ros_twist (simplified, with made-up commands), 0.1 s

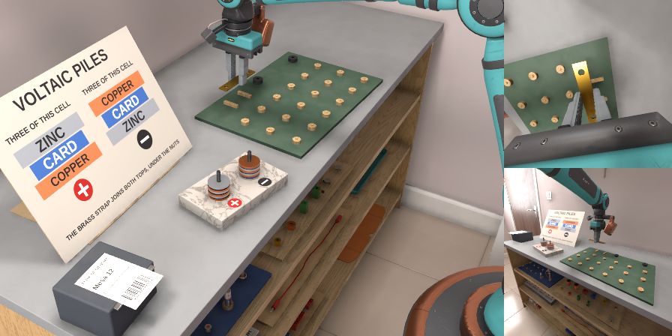R 804 197 94, 1 0 -100, 97 24 1, 21. Camera -182 1039 775, 60 -54 -59, -67 -75 1

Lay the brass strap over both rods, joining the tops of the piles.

twist: {linear: {x: -0.200, y: 0.178, z: 0.002}, angular: {x: 0.00, y: 0.02, z: -0.11}}
gripper: {position: 0.000}
